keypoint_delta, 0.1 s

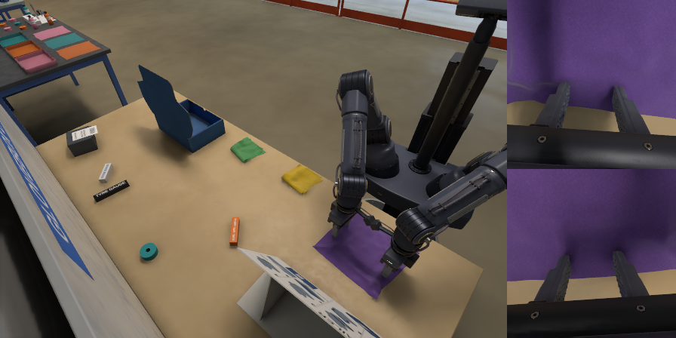R 247 856 557, 0 100 0, -76 0 -65, 48. L 368 856 412, 0 100 0, 76 0 65, 48. Base. Camera 1675, -4 70 71, 100 6 0

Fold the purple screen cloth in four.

R499502499 L500503499
